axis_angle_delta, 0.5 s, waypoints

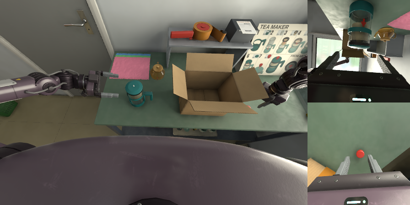R 428 -551 874, 0 0 -100, -68 -73 0, 50. L 442 202 977, 17 -92 -35, 98 18 0, 108. Base. Camera 118 2 1432, 46 2 -89, 4 -100 0

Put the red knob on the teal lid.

right position: -0.6 0.1 -2.4; rotation: 0.97 -0.23 0.04 0.3
left position: 0.0 0.0 0.0; rotation: -1.00 -0.03 -0.03 0.1
base: 0.0 0.0 0.0
